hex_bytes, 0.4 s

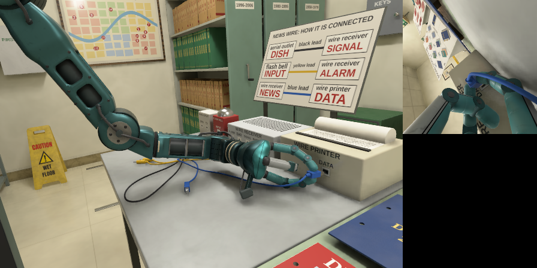R 218 244 503, 91 18 -37, 29 34 89, 21, tips 0 28 103, 17 10 154, -6 3 151. Base. Camera 298, -2 27 96, 100 8 0

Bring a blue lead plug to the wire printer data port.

7F083A82A7947B47B3F5F800800800800800800800800800800800800
